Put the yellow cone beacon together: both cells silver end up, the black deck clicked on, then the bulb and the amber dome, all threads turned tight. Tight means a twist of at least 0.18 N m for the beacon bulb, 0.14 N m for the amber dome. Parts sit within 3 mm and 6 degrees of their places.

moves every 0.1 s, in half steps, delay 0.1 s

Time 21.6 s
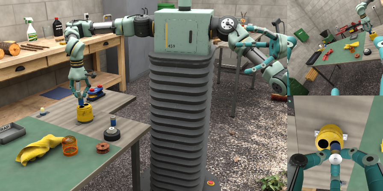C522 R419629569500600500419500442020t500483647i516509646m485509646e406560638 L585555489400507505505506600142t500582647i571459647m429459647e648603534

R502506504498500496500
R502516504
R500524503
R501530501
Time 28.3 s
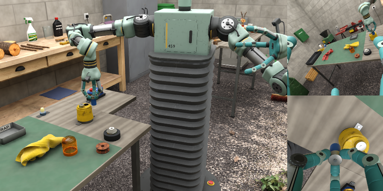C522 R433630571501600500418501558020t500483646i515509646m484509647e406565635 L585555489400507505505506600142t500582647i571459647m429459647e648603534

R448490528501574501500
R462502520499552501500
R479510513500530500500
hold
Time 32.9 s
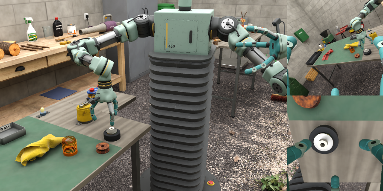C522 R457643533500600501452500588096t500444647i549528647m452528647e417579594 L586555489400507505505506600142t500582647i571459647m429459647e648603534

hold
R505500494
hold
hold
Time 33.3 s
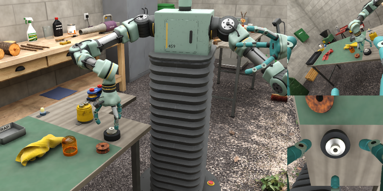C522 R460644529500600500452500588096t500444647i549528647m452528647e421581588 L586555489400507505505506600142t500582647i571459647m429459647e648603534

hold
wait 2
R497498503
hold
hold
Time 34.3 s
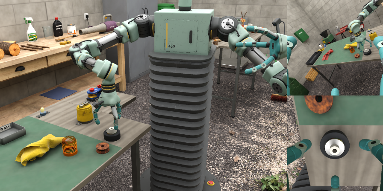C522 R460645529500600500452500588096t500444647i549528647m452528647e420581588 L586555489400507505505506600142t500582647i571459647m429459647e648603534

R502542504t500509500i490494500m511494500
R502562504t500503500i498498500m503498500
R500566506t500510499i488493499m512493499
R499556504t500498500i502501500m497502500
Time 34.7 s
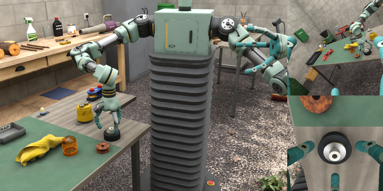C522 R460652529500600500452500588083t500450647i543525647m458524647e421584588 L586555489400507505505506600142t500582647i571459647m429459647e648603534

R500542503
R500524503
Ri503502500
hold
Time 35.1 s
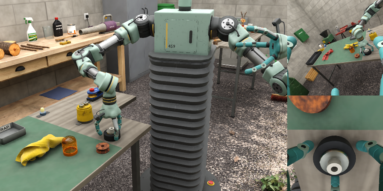C522 R460659529500600500452500588086t500449647i544525647m456526647e423589589 L586555489400507505505506600142t500582647i571459647m429459647e648603534

Rt500504500i496498500m504498500
Rt500505500m504497500
Rt500505500m504497500
Rt500505500i496498500m504497500
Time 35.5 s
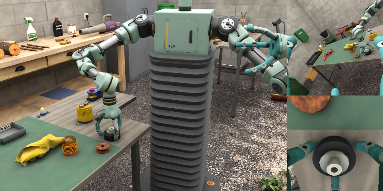C522 R460659529500600500452500588080t500452647i542524647m459524647e423589589 L586555489400507505505506600142t500582647i571459647m429459647e648603534

Rt500505500i496498500m504498500
Rt500505500i496497500m504498500
Rt500500499i496497500m501500500
Rt500516496i481489495m519489495
Rt500531489i463479483m537478483
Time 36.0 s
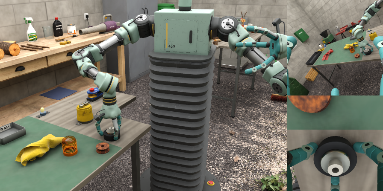C522 R460659530500600500452500588072t500456647i538522647m462522647e423589589 L586555489400507505505506600142t500582647i571459647m429459647e648603534

Rt500542482i452473470m549472470
R499494501
R499476501
R496454504
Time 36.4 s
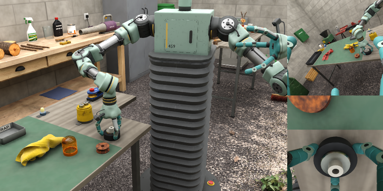C522 R460659529500600500452500588068t500459646i536522646m463521646e423589589 L586555489400507505505506600142t500582647i571459647m429459647e648603534

R486430517t500539483i453472471
R470414535
R449416557
R434426576
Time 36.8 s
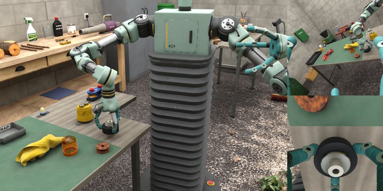C522 R457648532500600500452500588068t500460646i536522646m463521646e417581593 L586555489400507505505506600142t500582647i571459647m429459647e648603534

R423446587
R418458593500500500500
R417466594
R417468594
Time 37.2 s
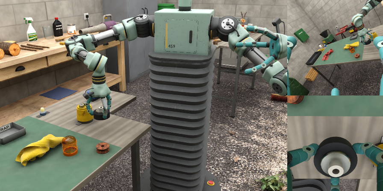C522 R446639545500600500452500588068t500460646i536522646m463521646e411575606 L586555489400507505505506600142t500582647i571459647m429459647e648603534

R418468593
R418470593
R423474587
R432480578
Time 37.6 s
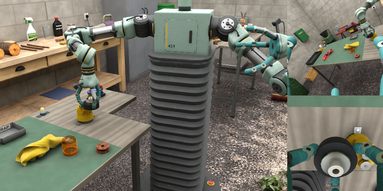C522 R432634560500600499452501588068t500460646i536521646m463521646e407568627 L585555489400507505505506600142t500582647i571459647m429459647e648603534

R448492558
R466502539
R484506520
hold
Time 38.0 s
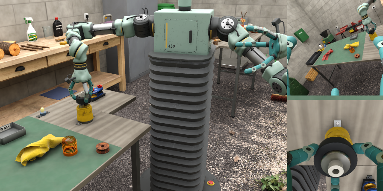C522 R422633572500600499452501588068t500460646i536521646m463521646e406563640 L585555489400507505505506600142t500582647i571459647m429459647e648603534

hold
hold
hold
hold
hold
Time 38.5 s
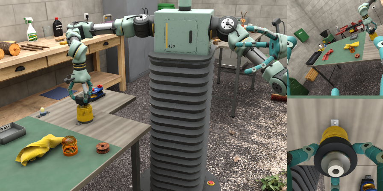C522 R421633573500600500452500588068t500460646i536521646m463521646e407563641 L585555489400507505505506600142t500582647i571459647m429459647e648603534

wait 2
R503502500503500500500
R504506498
R504520498504500498500
R503530500
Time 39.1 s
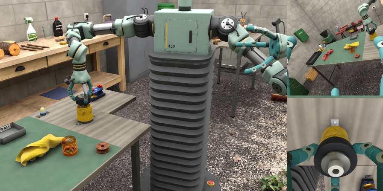C522 R421634572500600501452499588068t500460646i536521646m463521646e406563640 L585555489400507505505506600142t500582647i571459647m429459647e648603534

R501534501
R500528503
R500522503
R501520501499500501500
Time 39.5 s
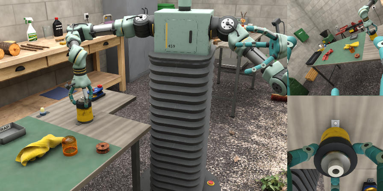C522 R421640572501600502452499588068t500460646i536521646m463521646e406565639 L585555489400507505505506600142t500582647i571459647m429459647e648603534

R501520501
R503522503
hold
R500522503
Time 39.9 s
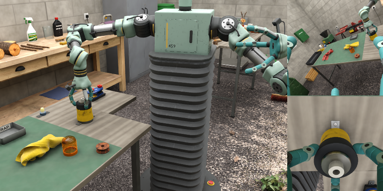C522 R422641572500600501452499588068t500460645i536522646m463522646e407566639 L586555489400507505505506600142t500582647i571459647m429459647e648603534

hold
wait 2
R500512503
R500504503
R500496503
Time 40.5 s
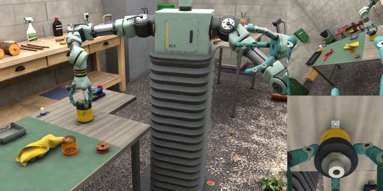C522 R422641572500600501452499588068t500461645i536522646m463522646e407566638 L586555489400507505505506600142t500582647i571459647m429459647e648603534

R500492503
R500490503
hold
hold
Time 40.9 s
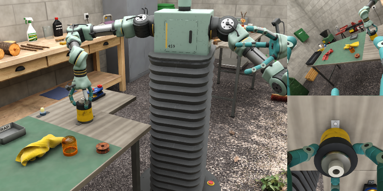C522 R421641572500600502452498588068t500460645i536522646m463522646e407566639 L585555489400507505505506600142t500582647i571459647m429459647e648603534

hold
hold
R501496501
hold
hold
hold
R501498501
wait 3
Rt500537484i455473473m546473473
Rt500519495i476485492m525486492
Rt500499500i500500501m500500501
Rt500498500i501501500m499501500
Rt500498500i502501500m498501500
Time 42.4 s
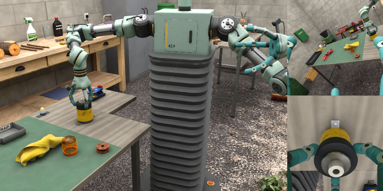C522 R421641572500600502452499588070t500459645i537523646m462522646e407566639 L585555489400507505505506600142t500582647i571459647m429459647e648603534

Rt500497500i502501500m498501500
Rt500494500i505502500m496502500
Rt500494501m496502500
Ri503501500m498501500
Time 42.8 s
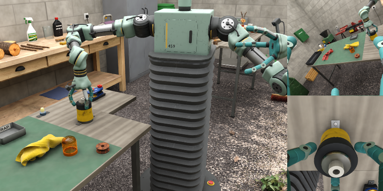C522 R421641572500600502452499588080t500453646i541525646m458525647e407566639 L585555489400507505505506600142t500582647i571459647m429459647e648603534

hold
Rt500499500
R500482503
R500458503t500501500i499499500m501499500
R487434507497494506500t500510500i492495500m508495500
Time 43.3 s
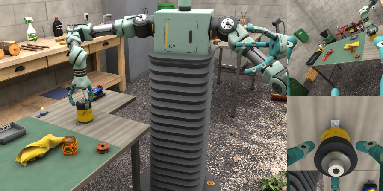C522 R421640572500600502452499588084t500450646i543525646m457525647e407565639 L585555489400507505505506600142t500582647i571459647m429459647e648603534

R471422514495488511500t500512500i490494500m510494500
R448438520492480520500t500512500i490494500m510494500
R434468523489474526500t500512500i490494500m510494500
R426500526490470531500t500512500i490494500m510494500
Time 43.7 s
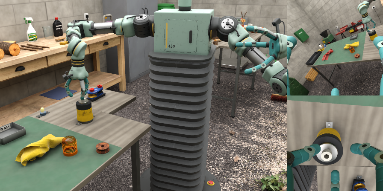C522 R416629574493600498446498584059t500463646i533519647m467519647e407561643 L585555489400507505505506600142t500582647i571459647m429459647e648603534

R422516528491468533500t500504500i496498500m504498500
R420524529491468533500t500497500i501501500m499501500
R416526531494466530500t500488500i509505500m491505500
R408528534499464524500t500483500i514508500m486508500
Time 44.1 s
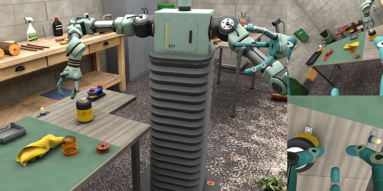C522 R402632578475596490432491573049t500468647i528517647m472517647e408558652 L585555489400507505505506600142t500582647i571459647m429459647e648603534

R396530534506460514500t500488500i510505500m490505500
R395530533513462501500t500512500i489494500m511494500
R400530530517464488500t500512500i489494500m511494500
R407526528519466480500t500512500i489494500m511494500
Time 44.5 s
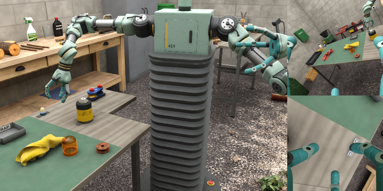C522 R384637584472595487418483555058t500463647i532519647m468519647e409556657 L585555489400507505505506600142t500582647i571459647m429459647e648603534

R413524525519468474500t500505499i494496498m507496498
R416522525519468474500t500519494i478487490m522487490
R420520524518470473500t500503499i496498499m504498499
R431516520513472477500t500514495i484491493m516490493
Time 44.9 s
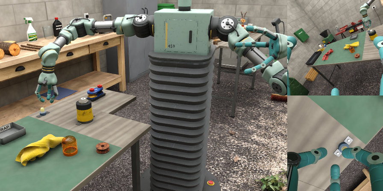C522 R368643589490599496407492535020t500480644i515508642m486508642e408561649 L585555489400507505505506600142t500582647i571459647m429459647e648603534

R445514517511478480500t500494503i508505505m492505505
R465508511507484487500
R482502508
Ri504502501
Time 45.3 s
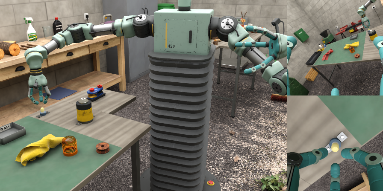C522 R360645591500600500403500525031t500475646i520512646m480512646e407565641 L585555489400507505505506600142t500582647i571459647m429459647e648603534

Rm498501500
hold
Rt500501500i499499500m501499500
R504508501t500502499i498498499m503498499
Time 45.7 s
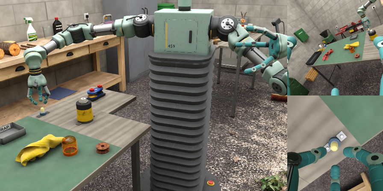C522 R360645591500600500403500525036t500474647i522513647m478513647e407565640 L585555489400507505505506600142t500582647i571459647m429459647e648603534

R504526501t500506498i492495497m509495497
R506540500t500502499i497499499m503498499
R504546501t500506498i493496497m507496497
R504542501499500501500t500499501i500500501m500500501
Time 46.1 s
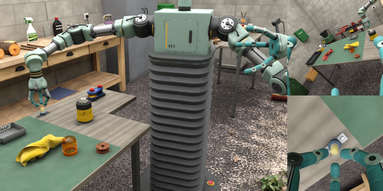C522 R360651591500600500403500525024t500478645i516509644m484510645e407567639 L585555489400507505505506600142t500582647i571459647m429459647e648603534

R504536501t500504499i495497498m505497498
R503524503t500501502i500500503m500500503
Ri500500502m501499502
Rt500502502i499500502m496502502
